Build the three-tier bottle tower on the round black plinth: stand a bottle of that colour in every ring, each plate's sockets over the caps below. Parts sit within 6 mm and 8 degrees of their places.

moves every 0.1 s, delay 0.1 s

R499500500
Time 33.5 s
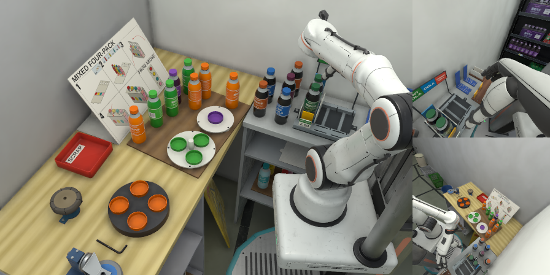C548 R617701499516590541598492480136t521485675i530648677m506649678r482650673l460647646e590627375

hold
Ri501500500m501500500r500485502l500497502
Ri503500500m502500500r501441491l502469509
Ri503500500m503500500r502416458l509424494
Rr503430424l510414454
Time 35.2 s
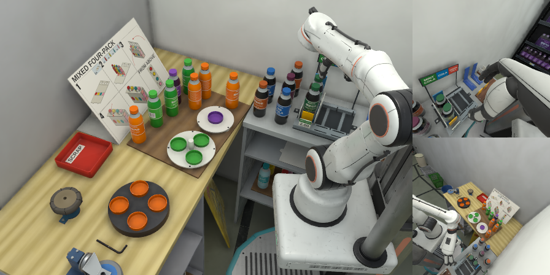C548 R609701506504595532599493508091t522509677i533620678m509623678r486557594l470556585e590626378

R482496514494483500500t500510500i500488500m500488500
R481496514494482500500t500510500i500488500m500488500
R481496514494482500500t500510500i500495500m500488500
R481496515495482500500t500510500i500495500m500495500
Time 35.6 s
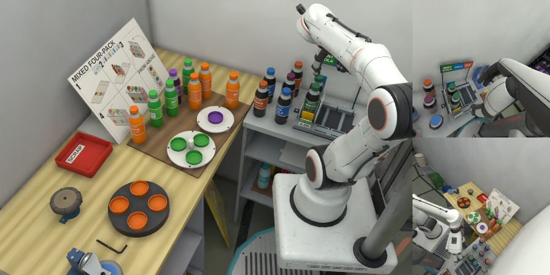C548 R601699512498597522594494534064t521522677i533606678m509608678r486557594l470556585e590625381

R481496515495482500500t500509500i500497500m500495500
R481496514495482500500t500502499i500496499r500500499
R481497514495482500500t501512498i499491499m500490498r500501496l500500497
R480497515496482500500t500500499i501500500m500499500r499500500l500499500
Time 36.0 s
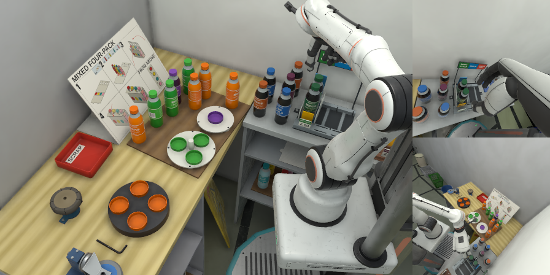C548 R592698517494599513581497558050t522530676i533600677m509601678r486557593l470556584e589623385

R480498515496482500500t500510499i500497500m500496499r500500499l501500499
R480498515496482500500t499497501i501504501m500504501r500500502l501500502
R480498515497482500500
R479499515497482500500l500500501
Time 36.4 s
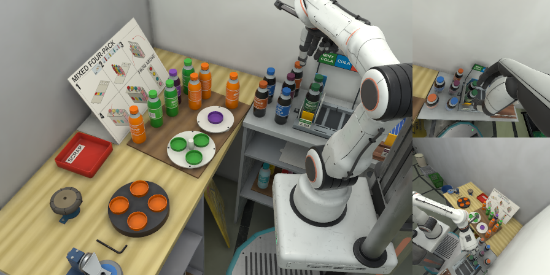C548 R583697524494600504563501578047t521533676i534601678m509602678r486557593l470556585e588622391

R479500514497482500500i500501500
R478500515497482500500
R478500515498481500500
R478501515498481500500
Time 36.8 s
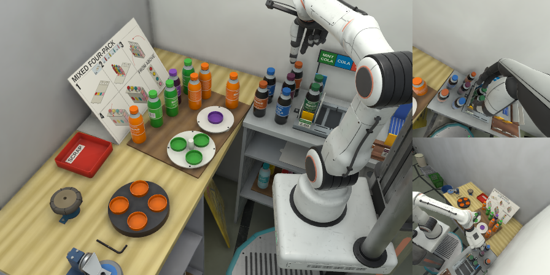C548 R574698530495600497539505592050t521531676i534602678m509602678r486557594l470556585e587620398

R477501515499482500500
R477502515499482500500
R477502515499481500500
R477503514500482500500
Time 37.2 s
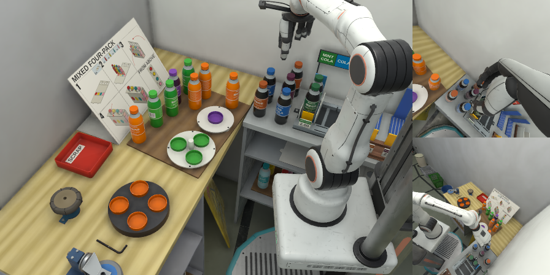C548 R564699537499600493508507599050t521531676i534602678m509603678r486557594l470556585e585619407

R476504514501482500500
R475504513501482500500
R475504512501481500500
R475504511502481500500
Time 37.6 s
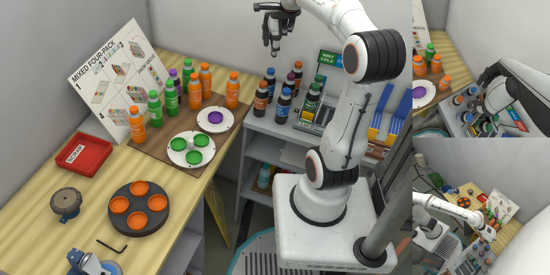C548 R554700542503600493484507598050t521531676i534602678m509603678r486557594l470556585e584619415

R475505511502482500500
R475506510502482500500
R475507510503482500500
R475507508503482500500
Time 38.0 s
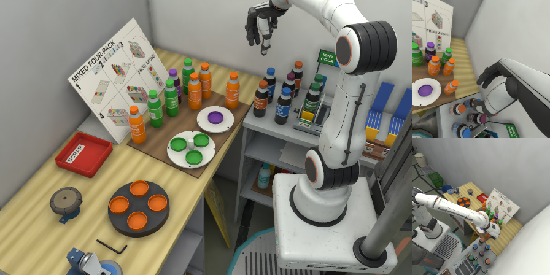C548 R543703548506600498455505589050t521531676i534602678m509603678r486557594l470556585e582619423

R474507508504482499500
R474508508504482499500
R474510507504482499500
R474511507504482499500
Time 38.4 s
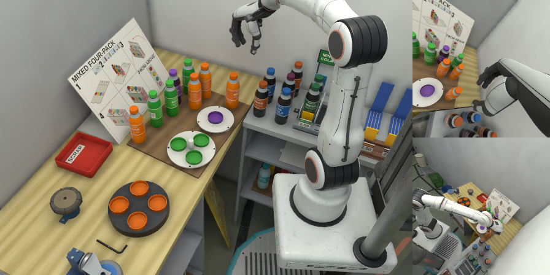C548 R533707552509599504435503576050t521531676i534602678m509603678r486557594l470556585e580621430

R474512506505482500500
R474512506505482500500
R474513506505482499500
R474515506505482499500
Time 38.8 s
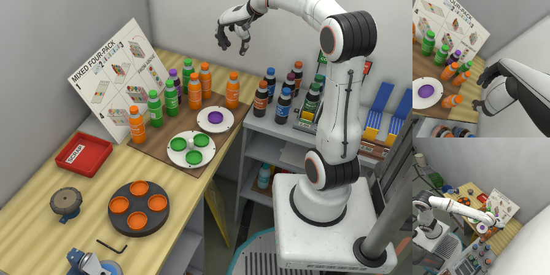C548 R522712555510599513417500556050t521531676i534602678m509603678r486557594l470556585e576623437

R475516506506482500500
R475517506506483500500
R475517506507483500500
R475518506507483500500
